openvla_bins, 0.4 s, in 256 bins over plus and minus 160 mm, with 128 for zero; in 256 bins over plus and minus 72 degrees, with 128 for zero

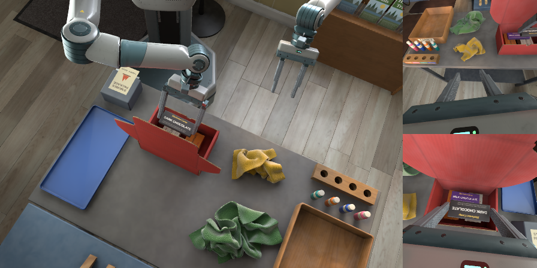R -85 -41 1182, -28 73 62, -90 -43 11, 125. L 291 -152 1183, -20 85 49, -96 -26 5, 60. Base. Camera 1224, 5 -35 -93

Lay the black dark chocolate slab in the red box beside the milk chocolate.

135 132 129 128 128 128 246 128 128 128 128 128 128 119 128 128 128
